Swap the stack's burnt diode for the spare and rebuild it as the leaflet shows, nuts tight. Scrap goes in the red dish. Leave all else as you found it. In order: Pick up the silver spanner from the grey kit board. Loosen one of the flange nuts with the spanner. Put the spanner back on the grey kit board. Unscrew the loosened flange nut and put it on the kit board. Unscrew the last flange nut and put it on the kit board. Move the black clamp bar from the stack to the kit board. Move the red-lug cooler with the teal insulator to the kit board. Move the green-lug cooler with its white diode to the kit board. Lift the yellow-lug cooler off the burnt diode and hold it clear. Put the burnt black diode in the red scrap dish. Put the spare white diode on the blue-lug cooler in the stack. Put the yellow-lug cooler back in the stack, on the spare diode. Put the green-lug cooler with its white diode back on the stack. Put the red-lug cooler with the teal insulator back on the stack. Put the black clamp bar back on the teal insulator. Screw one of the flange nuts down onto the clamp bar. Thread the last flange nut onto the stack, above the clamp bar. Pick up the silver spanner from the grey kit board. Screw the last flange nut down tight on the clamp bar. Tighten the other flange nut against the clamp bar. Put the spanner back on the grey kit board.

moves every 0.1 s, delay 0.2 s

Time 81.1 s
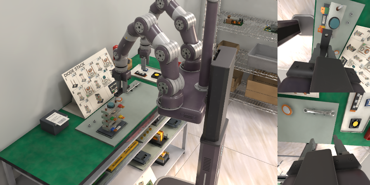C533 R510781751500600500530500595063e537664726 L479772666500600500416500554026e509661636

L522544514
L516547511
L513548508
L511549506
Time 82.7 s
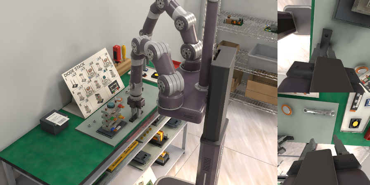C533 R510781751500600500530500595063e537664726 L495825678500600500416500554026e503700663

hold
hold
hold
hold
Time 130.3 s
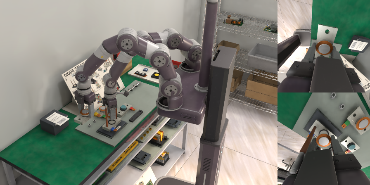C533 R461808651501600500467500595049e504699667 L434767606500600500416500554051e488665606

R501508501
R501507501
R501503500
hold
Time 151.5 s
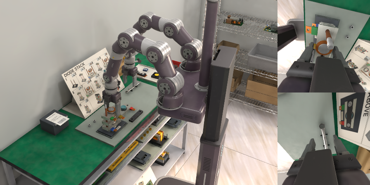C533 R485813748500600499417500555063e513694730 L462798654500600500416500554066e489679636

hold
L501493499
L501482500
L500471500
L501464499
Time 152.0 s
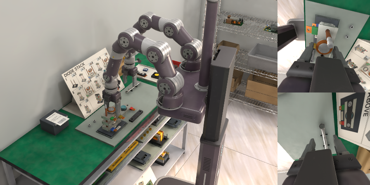C533 R485813748500600499417500555063e513694730 L462795654500600500416500554066e490676635

L501460499
L501459500
L502467505
L506481514
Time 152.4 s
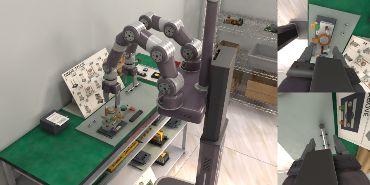C533 R485813747500600499417500555063e513694730 L462778654499600500416499554066e497666631

L510499526
L514516536
L516526542
L517531543
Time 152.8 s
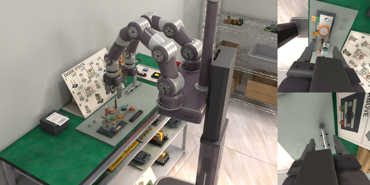C533 R485813747500600500417500555063e513694730 L465777664500600499416500554066e500666636

L517532543
L517532543
L516534540
L514538536
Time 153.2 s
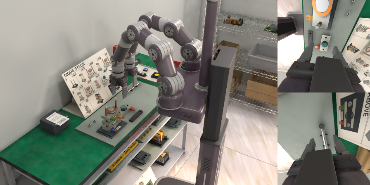C533 R485813748500600500417500555063e513694730 L472790683500600499416501554066e499678651

L511537526
L506531513
L502520503
L501509499
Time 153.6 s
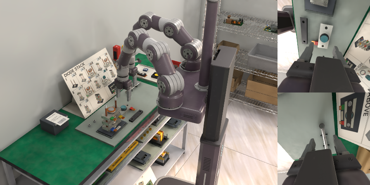C533 R485813748500600499417500555063e513694730 L476805695500600499416501554066e499692661

hold
hold
hold
hold
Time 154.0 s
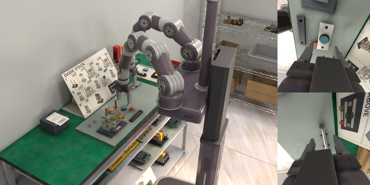C533 R485813748500600499417500555063e513694730 L476808695500600500416500554066e499693662

L500499499
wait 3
L500508498
L500517498500499500500
L500524498
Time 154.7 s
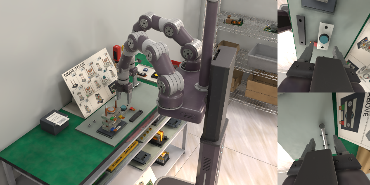C533 R485813748500600499417500555063e513694730 L476809695500600500416500554066e499694662

L500526499
L500523499
L501516499
L501508498
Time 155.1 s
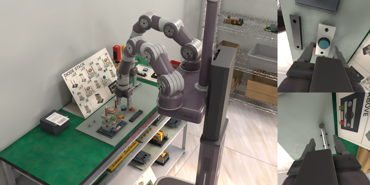C533 R485813748500600499417500555063e513694730 L476820695500600499416501554066e497703664

hold
hold
hold
hold
hold
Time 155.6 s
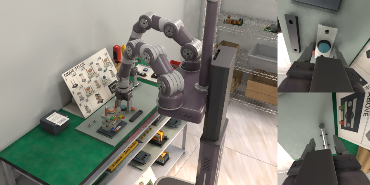C533 R485813748500600499417500555063e513694730 L476822694500600500416500554066e497705665

hold
L501499499501500500460
L501499500501500500460
L501499499500500500460
L500499499500500500490
L500499499500500500490
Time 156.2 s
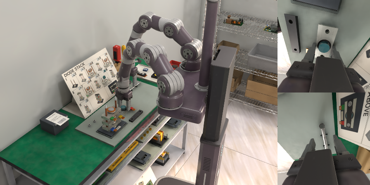C533 R485813748500600499417500555063e513694730 L476822695500600500416500554051e497705665

L500499499500500501490
hold
L501499499500500500500
hold
hold
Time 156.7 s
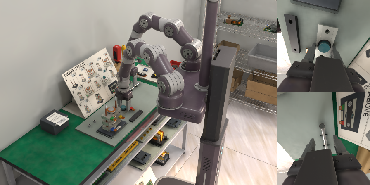C533 R485813748500600499417500555063e513694730 L476822695500600501416500554051e497705665

L501490499
L501479499
L500469498
L500462497
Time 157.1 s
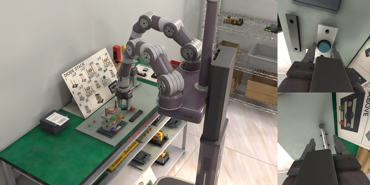C533 R485813748500600499417500555063e513694730 L476818695500600501416500554051e497702664

L499455494
L497449491
L496446489
L496446488
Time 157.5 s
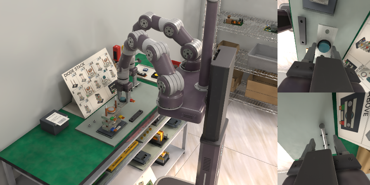C533 R485813748500600499417500555063e513694730 L476800693500600501416499554051e500687658

L496447486
L495448485
L494449483
L494453481
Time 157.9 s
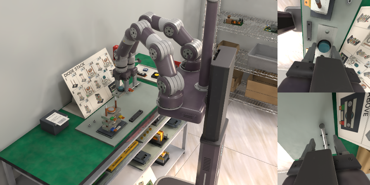C533 R485813748500600499417500555063e513694730 L474778687500600501416499554051e504671648

L494466480
L494480480
L493490478
L491496474
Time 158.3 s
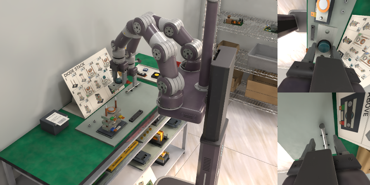C533 R485813748500600499417500555063e513694730 L471764679500600501416499554051e507662639

L488498466
L486498460
L489498465
L492499474
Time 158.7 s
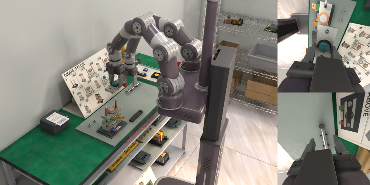C533 R485813748500600499417500555063e513694730 L466764666500600501416500554051e505659632

L493504478
L493509478
L495514483
L498516490
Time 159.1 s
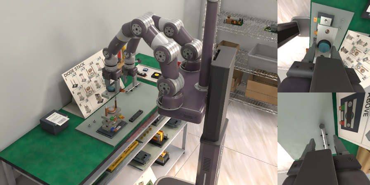C533 R485813748500600499417500555063e513694730 L462766656500600501416500554051e503659628

L500510496
L501502499
hold
hold
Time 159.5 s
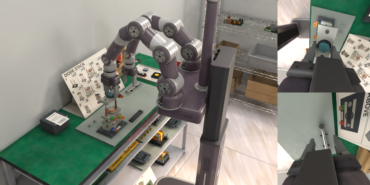C533 R484813748500600500417500555063e513694730 L461771653500600500416500554051e501661628

hold
L501499499
hold
hold
hold
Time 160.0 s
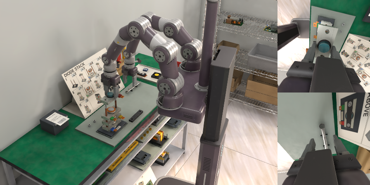C533 R485813748500600500417500555063e513694730 L462771653500600500416500554051e501661628

L501502499
L501507499
L501508499
L501506500
L501503499
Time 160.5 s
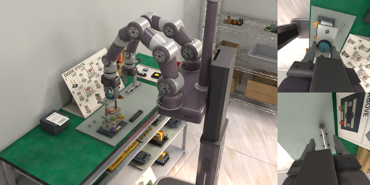C533 R485813748500600500417500555063e513694730 L462774653500600500416500554051e499663629

L502500499
hold
hold
L501506499
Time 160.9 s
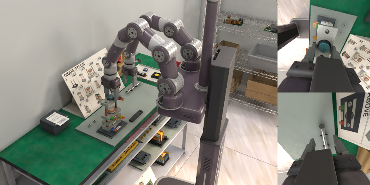C533 R485813748500600500417500555063e513694730 L462775653500600500416500554051e499663630

L500514499
L500515499
L501510499
L502504499
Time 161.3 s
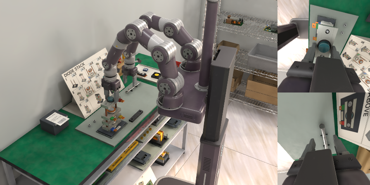C533 R485813748500600500417500555063e513694730 L461780653500600500416500554051e497666631

L502500499
hold
hold
L501507499
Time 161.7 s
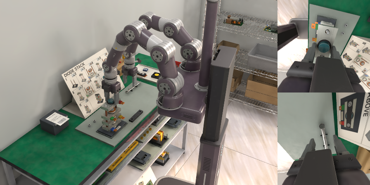C533 R485813747500600500417500555063e513694730 L462781653500600500416500554051e496667631

L501515499
L501515499
L501510499
L501505499
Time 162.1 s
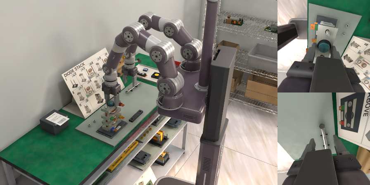C533 R485813748500600500417500555063e513694730 L462786653500600500416500554051e494670633

hold
hold
L501500499500500500515
hold
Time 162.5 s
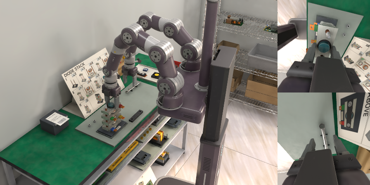C533 R485813747500600500417500555063e513694730 L462788653500600500416500554051e493671633

hold
hold
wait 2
L501493500
L501483500
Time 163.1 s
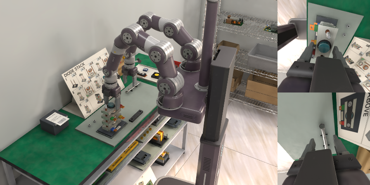C533 R485813748500600500417500555063e513694730 L462788653500600500416500554066e493672633

L501473499
L501465499
L505464503
L513470509
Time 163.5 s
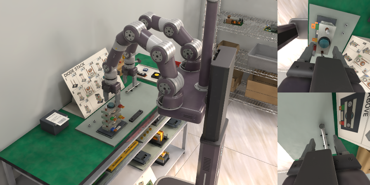C533 R485813748500600499417500555063e513694730 L462778653500600500416499554066e498665630

L517480511
L515491510
L516499511
L522505515
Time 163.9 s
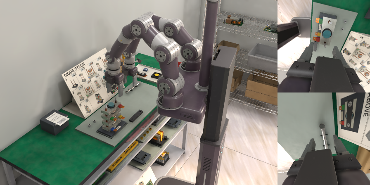C533 R485813748500600499417500555063e513694730 L467769658499600500416499554066e505660630

L528514519
L533524522
L533533522
L530538520
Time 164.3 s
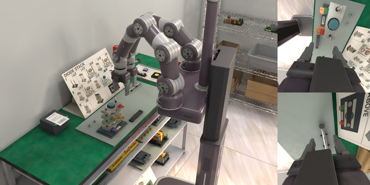C533 R485813747500600500417500555063e513694730 L478775666500600500416500554066e507662636

L524535516
L517527511
L513522507
L511522506
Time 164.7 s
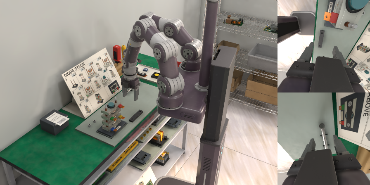C533 R485813748500600499417500555063e513694730 L488790673500600499416500554066e508671647

L512528507
L513537509
L512538507
L507531503
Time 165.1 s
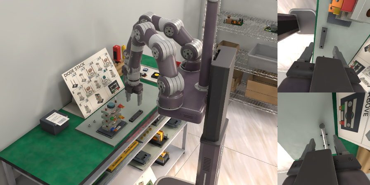C533 R485813748500600500417500555063e513694730 L493802677500600500416500554066e507680655

L502519500
L501508499
hold
hold
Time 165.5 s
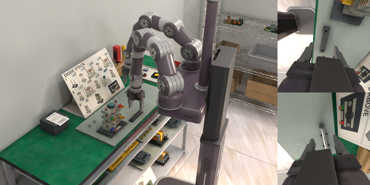C533 R485813748500600499417500555063e513694730 L495812678500600500416500554066e506688659

hold
hold
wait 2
L500508499500500500473
L500517499
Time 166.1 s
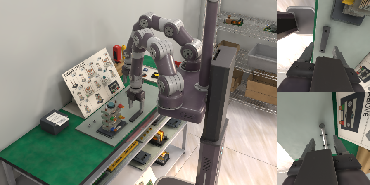C533 R485813748500600499417500555063e513694730 L495812678500600500416500554066e506688659

L500522499
L500523499500500501500
L500520499
L501514499
